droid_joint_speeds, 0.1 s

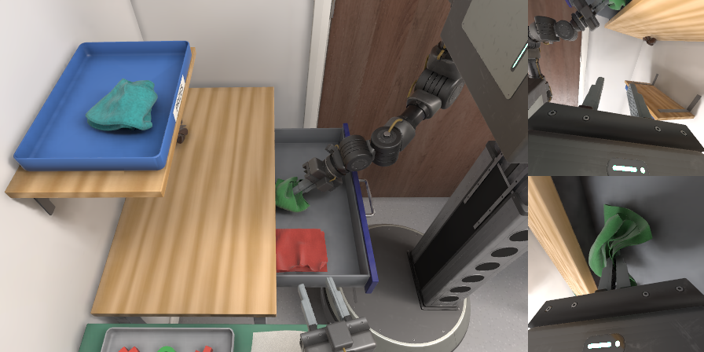R joints -9 4 -44 89 36 -37 -86, 411 -79 719, 68 7 -73, -72 -8 -69, 4. L joints 20 66 -66 93 -3 51 39, 402 291 937, 26 -96 -9, 97 26 0, 42. Torso joints 846. Base. Camera 477 516 1557, 3 -61 -79, -100 -2 -2

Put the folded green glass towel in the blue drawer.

[0.01, -0.02, 0.03, -0.06, -0.05, -0.13, 0.02, 0.99, 0.00, 0.00, 0.00, 0.00, 0.00, 0.00, 0.00, 0.62, 0.000, 0.000, 0.000, 0.00]
